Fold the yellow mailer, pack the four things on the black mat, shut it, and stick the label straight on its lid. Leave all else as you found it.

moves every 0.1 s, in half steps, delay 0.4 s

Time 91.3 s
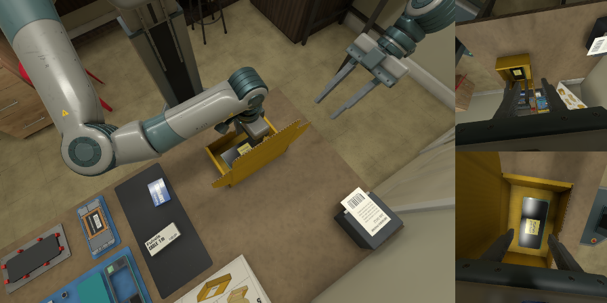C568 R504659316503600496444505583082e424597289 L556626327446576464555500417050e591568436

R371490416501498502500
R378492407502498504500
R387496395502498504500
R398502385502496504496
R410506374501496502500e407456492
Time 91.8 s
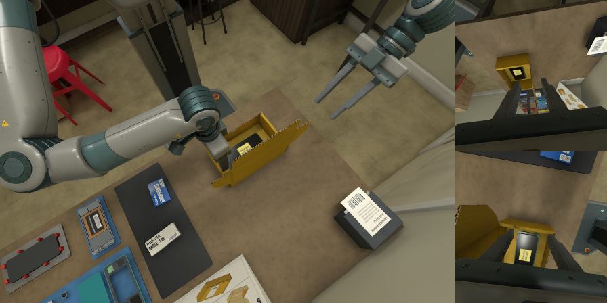C568 R478655301503600496443505582082e398593280 L555626327446576464556500417050e591568436

R418508369501496502494
R426510363501496502500
R433514361501496502493
R435520362
R436528368500496500500
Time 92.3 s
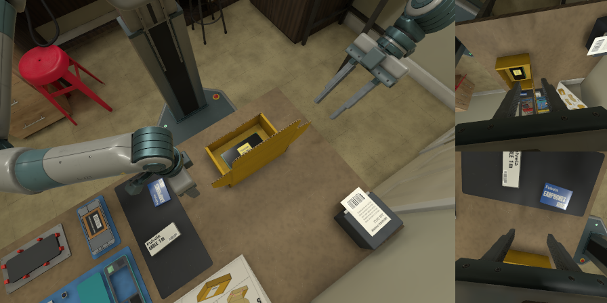C568 R458656280501600498441502581072e374586277 L555626327446576464556500417050e591568436

R432544382
R436556401500496500500
R452548433
R472530465
hold
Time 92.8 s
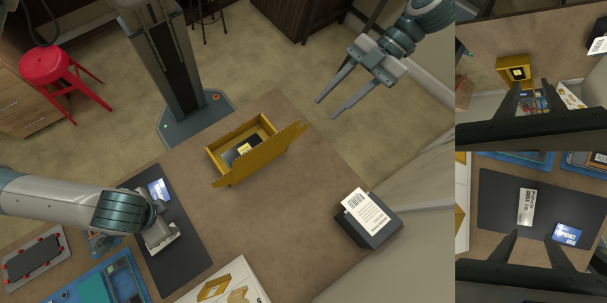C568 R445660253500600500439501579065e364580276 L555626326446576464556500417050e591568436

hold
hold
hold
R501522502500502500500
R504544503
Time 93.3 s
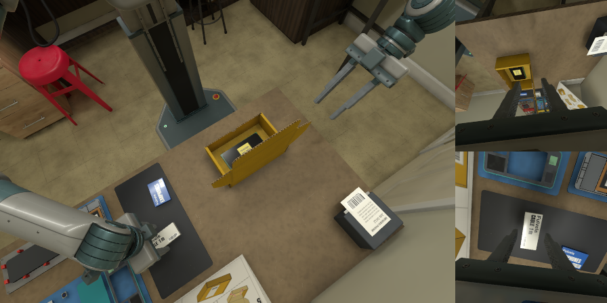C568 R438667242500600500438500578065e362581277 L555626326446576464556500417050e591568436

R504558503500504500500
R502554504
R501536502
R498516501500500500469
R499504503
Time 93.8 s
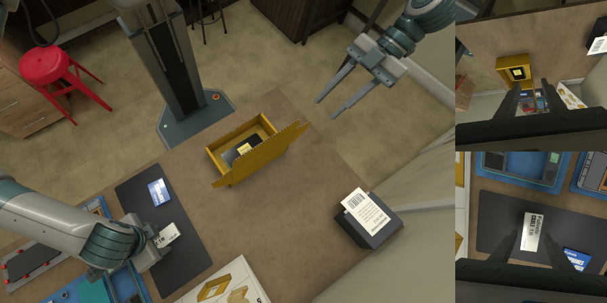C568 R438670242500600500438500579065e363582278 L555626326446576464556500417050e591568436

hold
hold
R499496503
R500472509
R503444519497500499500
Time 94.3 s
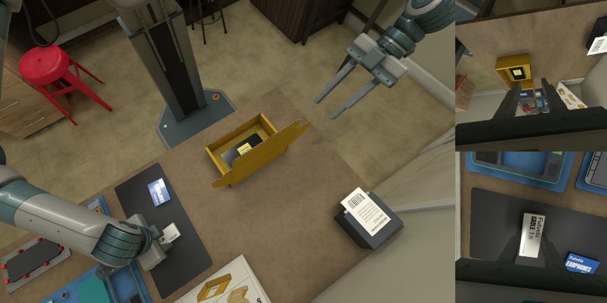C568 R439677242500600500439500579044e365586279 L555626326446576464556500417050e591568436

R513424543497502499500e484468491
R521420571497504499500
R532426603499504498500
R542434625499504498500
R551442641499504498500
R562452649499506498500
R575464648
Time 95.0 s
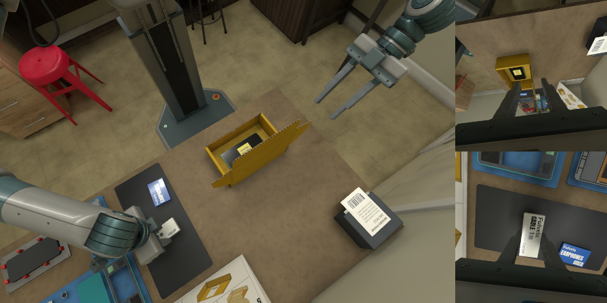C568 R440667247501600498440502580044e362582278 L555626326446576464555500417050e591568436

R589476645499504498500
R603486637
R615490629499502498500
R627494617e650536506
R634494606
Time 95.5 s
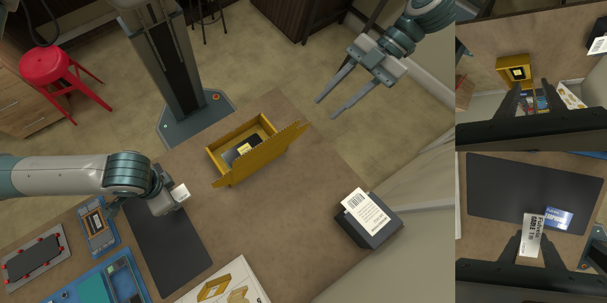C568 R451657273502600496443504582044e364583277 L555626327446576464556500417050e591568436

R641498598
R644502594
R645514589
R638522579
R599520555499502498500
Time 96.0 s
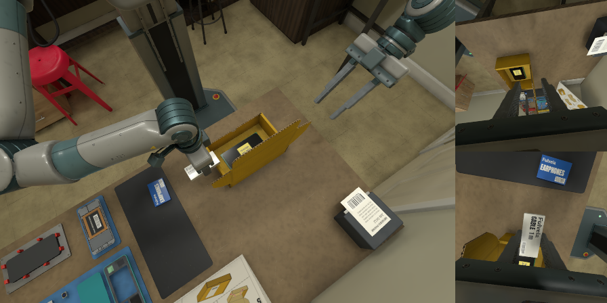C568 R473655298502600496444505583044e389590278 L556626326446576464556500417050e591568436

R554512532
hold
R502500504
hold
hold
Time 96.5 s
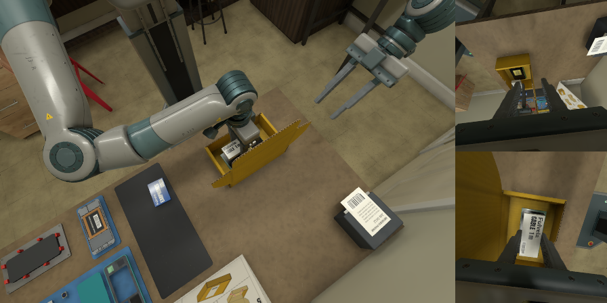C568 R500658314502600496444504583044e420595286 L556626327446576464556500417050e591568436

R500522500
R498548501
R498568501
R498570501
R498560501
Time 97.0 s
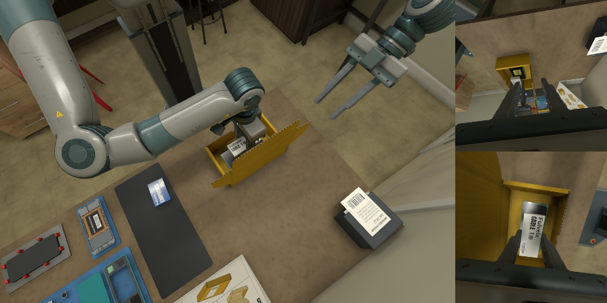C568 R503659316503600496445505583044e422596288 L555626326446576464555500417050e591568436

R498544501
R498524501
R496512502500500500514
hold
hold
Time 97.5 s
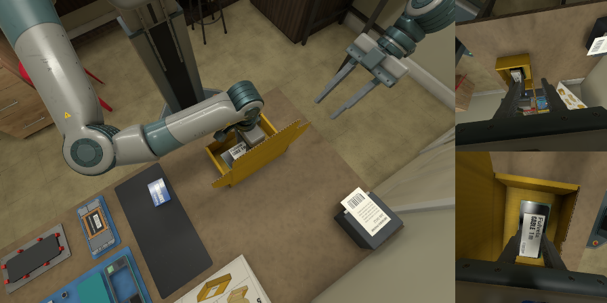C568 R503670316502600496444504583044e421601290 L556626327446576464556500417050e591568436

R498498501
R498494501
R495470498
R490440494
R486416492
R478410489500502500500
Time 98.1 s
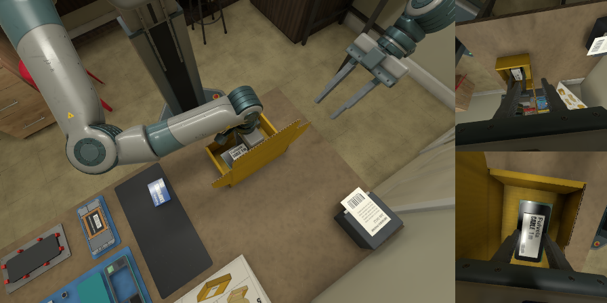C568 R503673316502600496445504583058e421602291 L556626327446576464556500417050e591568436

R442428470500516500500
R404452450500532500500
R371470432502546499500
R355478425502552499500e354488467
R354484425503556501500e351486475
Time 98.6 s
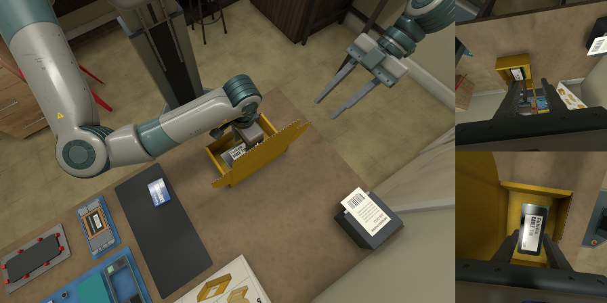C568 R501661314503600496445505583058e420598288 L556626327446576464556500417050e591568436

R360488429503562501504e358484483
R370496439503570501500
R380502445503578501504
R391506451503584501500
R394510453503590501503
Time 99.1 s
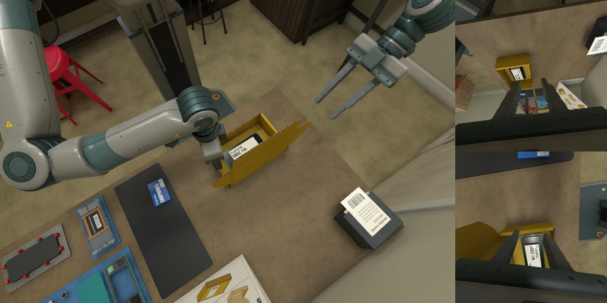C568 R477655301502600496473504596059e397596281 L555626326446576464555500417050e591568436

R398512456503592501500
R401514457503594501504
R401520457503592501500
R402528456502590499500
R404544455500588500500
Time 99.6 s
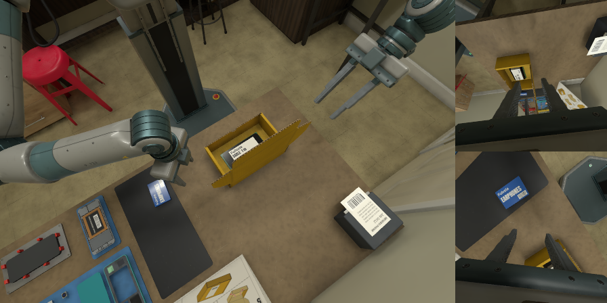C568 R455656290500600498527502596069e372595282 L556626327446576464556500417050e591568436

R412556457500582500500
R437548469500558500500
R463530482500534500500
hold
R495500498500504500500
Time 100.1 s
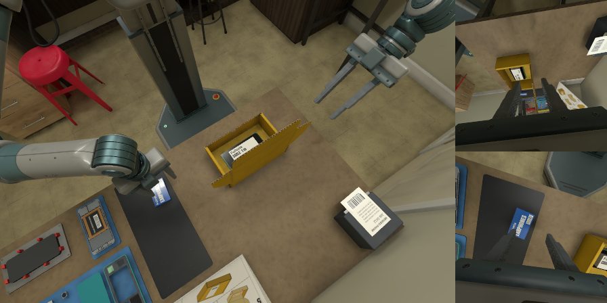C568 R436662281500600499578501562073e353595287 L555626327446576464556500417050e591568436

R498498501
hold
R499502503
R500522504500498500500
R500544504
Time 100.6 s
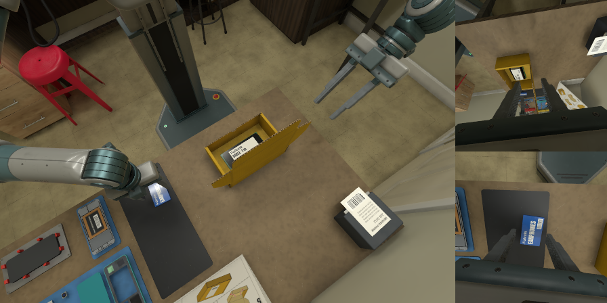C568 R430667278500600500589500545073e346595290 L555626326446576464556500417050e591568436

R500556504
R499552503
R501534502
R499518503500498500471
hold
hold
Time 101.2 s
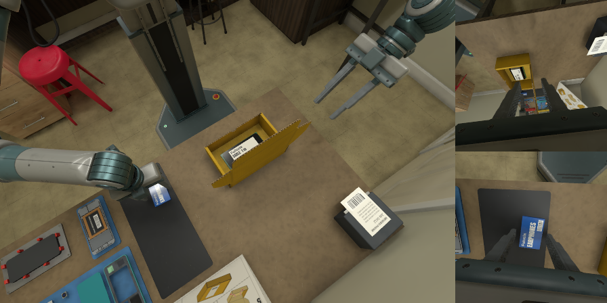C568 R430672278499600500589500546073e346597291 L555626326446576464556500417050e591568436

hold
R498496501
R501474502500496500500
R506452503500492500500
R518436508497478499500
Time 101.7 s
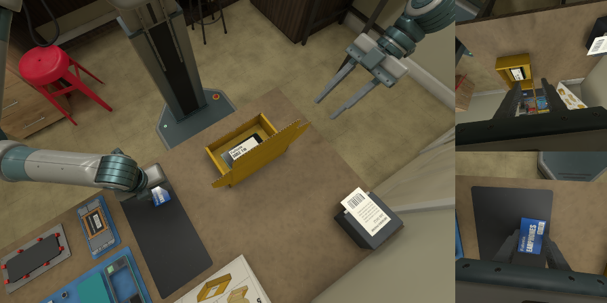C568 R430677278499600500589500547054e347599292 L555626327446576464556500417050e591568436

R528438514498462501500e527478474
R544448521498442501500
R556458526498428501500
R566466528498416501500
R569468530498410501500
R572470531498406501500
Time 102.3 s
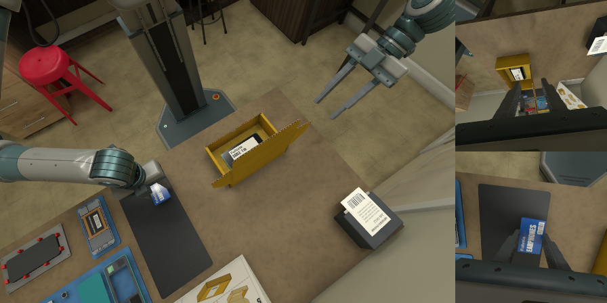C568 R432669279500600499584501555054e348596290 L555626326446576464556500417050e591568436

R573472533497406499500
R573472533497406499500
R573474533497406499500
R576474534497408499500
R578474537497412499500
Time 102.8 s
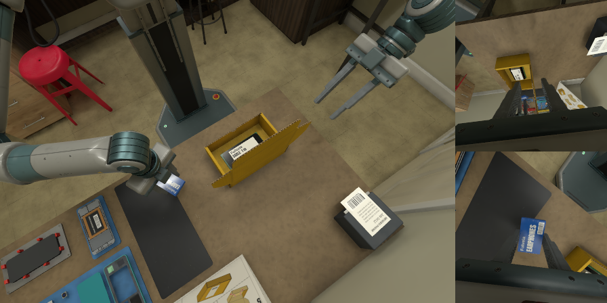C568 R445662285499600498543502590054e360595285 L555626326446576464556500417050e591568436

R587478546498422501500
R599480555498436501500
R611486564498452501500e629502497
R622490572499466498500
R628496578499476498500
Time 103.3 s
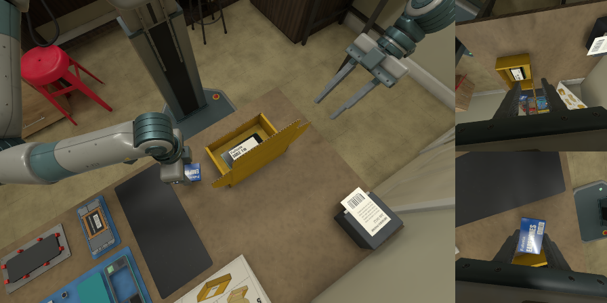C568 R458658290501600496487504599054e374593280 L555626327446576464556500417050e591568436

R631502581499484498500
R632514578499488498500
R627522572499492498500
R591520553499494498500
R550512529
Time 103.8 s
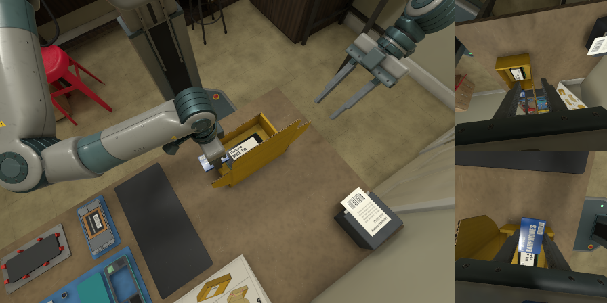C568 R481655303502600496450504586054e399594280 L556626327446576464556500417050e591568436

R517504511
hold
hold
hold
R498528501
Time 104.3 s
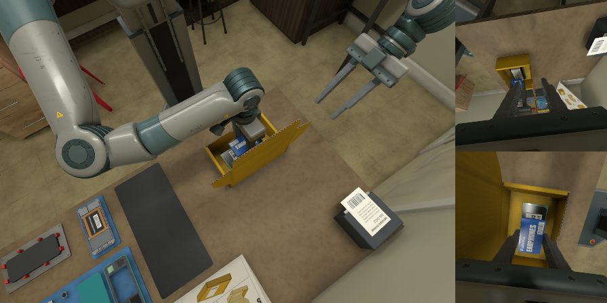C568 R503658315502600496444505583054e422597288 L556626327446576464556500417050e591568436

R498554501
R496566500
R497554499
R497534499
R498516501500500500514
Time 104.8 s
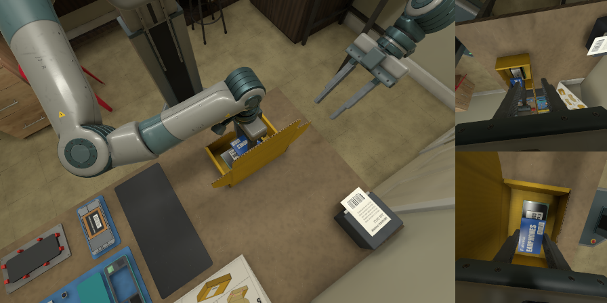C568 R503659316503600496444505583054e422597288 L556626327446576464555500417050e591568436

hold
hold
hold
R496492500
R488454495
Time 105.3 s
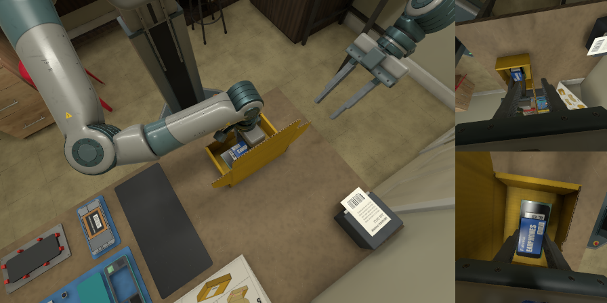C568 R503669316503600496444505583056e421602291 L556626327446576464556500417050e591568436

R476418486
R441410468
R406430449
R377454438
R364464431
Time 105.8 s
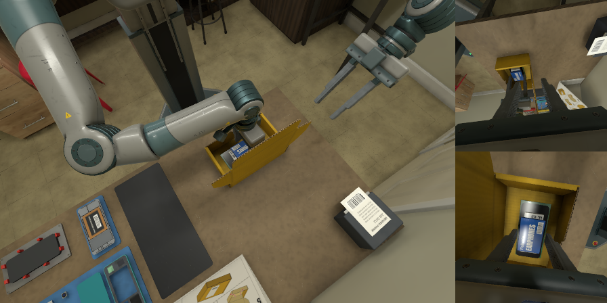C568 R503666315502600496444505583068e421601291 L556626327446576464556500417050e591568436

R365466429504500498500e354460459
R373464428506500494495
R390454426513500486500
R413446425520500475491 L496500500
R437436423530498463500 L487514493502500499500
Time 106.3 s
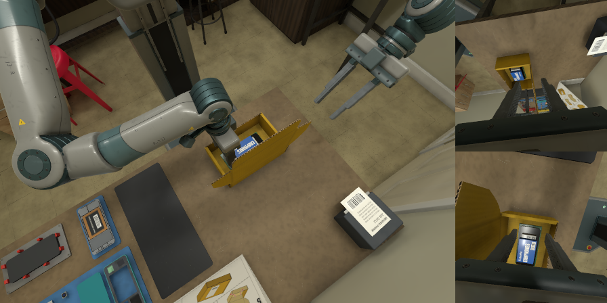C568 R487655306503600496444505583068e404595282 L555626327446576464555500417050e591568436

R463432425537498455496 L476530486
R497432424540498448500 L469542481504500500500
R530438426542500447500 L465546478
R570450432541502446500 L475534484
R592462440538502449500
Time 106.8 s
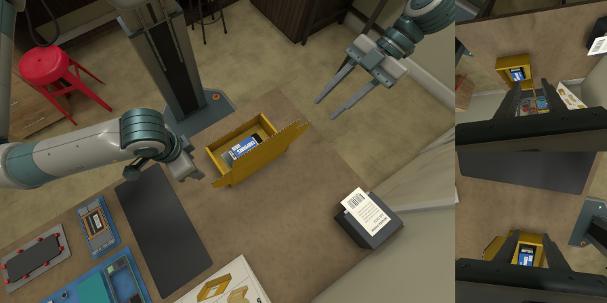C568 R467646292514599505444503583055e373586277 L555626326446576464556500417050e591568436

R578476459527502462500
R547488478
hold
hold
hold
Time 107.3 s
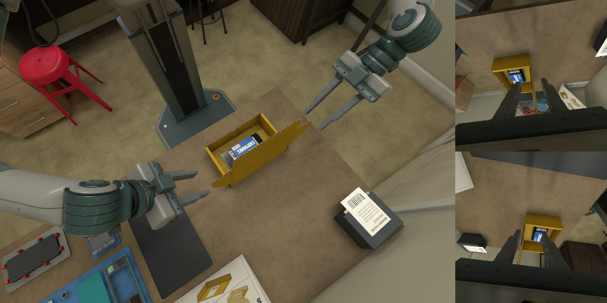C568 R475635277548581534444498583051e360585279 L550634323446577466555502417050e590572431

hold
R510514510500504500492 L487516493500498500493
R520530519500506500483 L476530486500494500484
R527540524500506500500 L467542482500492500500
R526540522500506500489 L467540482500494500488
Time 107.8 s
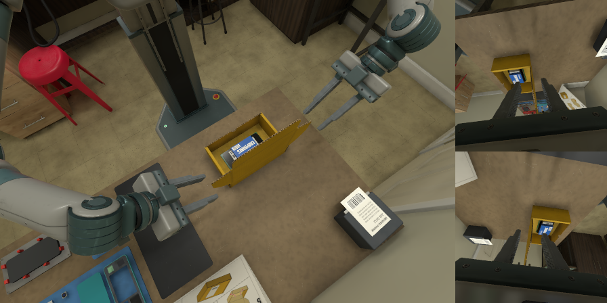C568 R479634275553577537445499583051e363587280 L550634323446577466555502417050e590572431

R524536519 L470536482500496500500e491516475
R519532517 L474530487
R514522513 L484520491
R507510508498500501477 L491510496500500500478
R502502504
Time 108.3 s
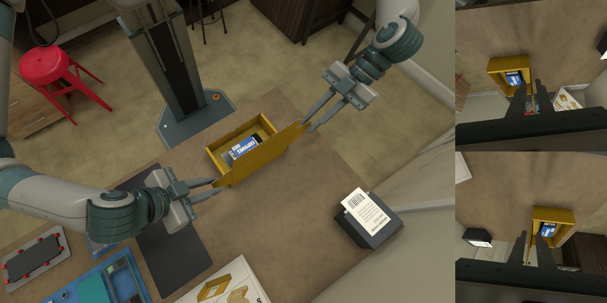C568 R483640278554576535447498585023e365591281 L546640320447577464558502419022e588575429

hold
hold
R499500503498504501500 L496500502500496500500
R498500508498522501500 L494502506499478498500
R497500515497542499500 L490502510499458498500
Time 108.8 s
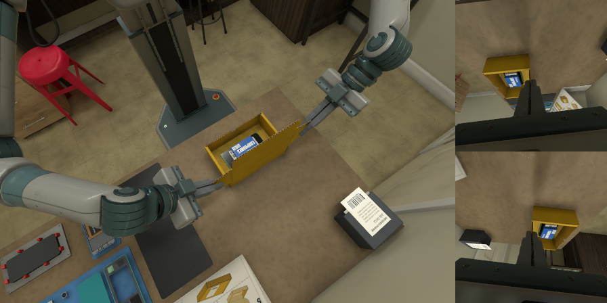C568 R485643279554577535448498585002e367593282 L543644318447577464558502419002e587577426

R494500522496558500500 L484502513498440496500
R494500526496566500500 L480502518498434496500
R495500528497568499500 L477504517499432498500e497524548
R497502527497570499500 L475504514499432498500e486548537
R500502525497570499500 L476504511500430500500
R503502526497570499500 L475504509498430501500
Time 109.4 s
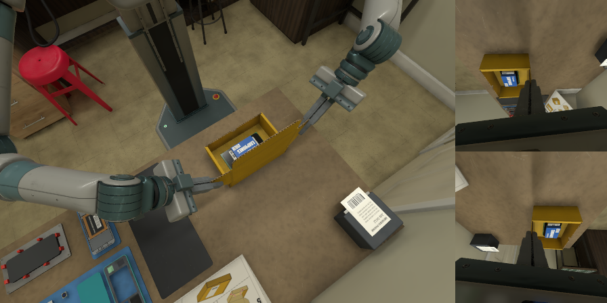C568 R484643281560577524463499593002e361594284 L542643319455577455571501430002e588576432

R505502525500570500500 L473504506498430501500
R506502524500568500500 L475504505498432501500
R508502523499568498500 L474506503498432501500
R509502520499568498500 L475506500496434502500
R509502520498568496500 L474506498494432501500
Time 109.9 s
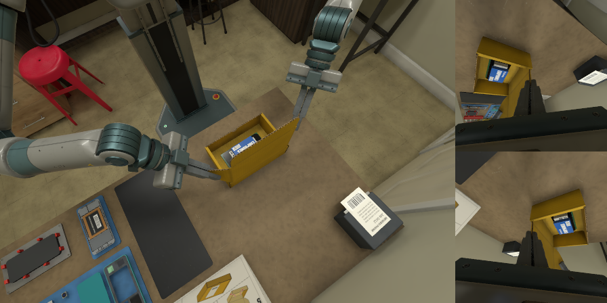C568 R483644285565576492510502599002e355601290 L539643322482576438596498470002e586584440

R511504519499568494500 L474506498492432502500
R512504521498570492500e608578568 L473508497492432502500e417592425
R512504521495568491500 L474508498488436500500e414586427
R505508522490558485500 L474512503480444497500e418578451
R500514525479546479500 L475518509472458490500
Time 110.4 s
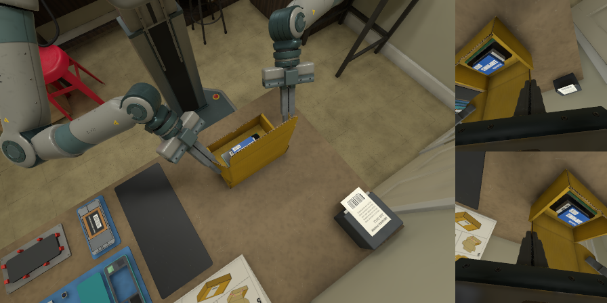C568 R485644290556573462554502584002e367619301 L534644322514574434598498518002e576602434

R492520527467530473500 L477524517460472481500
R486526528457518467500 L479532523451486474500
R483532528449508466500e430528564 L481536527446494468500e457550576
R481534529445502466500e428520556 L481540529444498465500e460542577
R482536526443498467500e440514549 L485542527446500464500e461536565
